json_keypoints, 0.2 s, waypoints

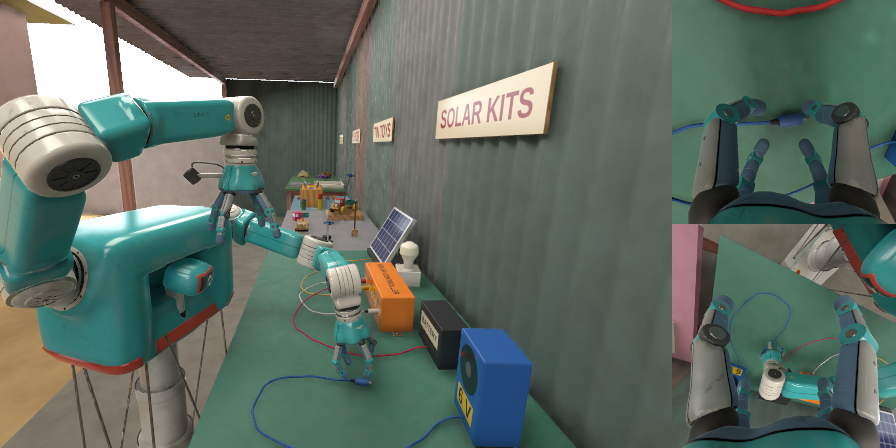R 333 -81 381, 0 0 -100, 0 100 0, 126, tips 0 -73 123, 72 0 123, 0 72 123, -72 0 123. L 544 47 41, 17 2 -98, 60 79 12, 56, tips 0 35 123, 34 0 123, 0 -34 123, -35 0 123. Base. Camera 705 -660 545, -29 93 -22, 95 30 2
{"right": {"points": [333.3, -81.3, 501.2, 333.1, -154.3, 381.2, 333.2, -8.2, 381.2], "thumb": [0.0, -72.5, 123.2], "index": [72.4, 0.0, 123.3], "middle": [0.0, 72.4, 123.3], "ring": [-72.4, 0.0, 123.3]}, "left": {"points": [522.7, 44.0, 158.8, 566.4, 76.5, 45.3, 520.7, 16.9, 35.9], "thumb": [0.0, 34.7, 123.0], "index": [34.3, 0.0, 123.3], "middle": [0.0, -34.3, 123.4], "ring": [-34.7, 0.0, 123.1]}, "base": [0.0, 0.0, 0.000]}

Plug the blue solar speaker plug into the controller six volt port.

{"right": {"points": [333.2, -81.1, 501.2, 333.1, -154.2, 381.2, 333.2, -8.1, 381.2]}, "left": {"points": [521.7, 41.9, 156.2, 560.7, 68.3, 41.8, 524.3, 20.8, 34.3], "thumb": [0.0, 23.8, 123.0], "index": [27.4, 0.0, 123.3], "middle": [0.0, -29.4, 123.4], "ring": [-23.7, 0.0, 123.1]}, "base": [-0.1, 0.0, 0.000]}
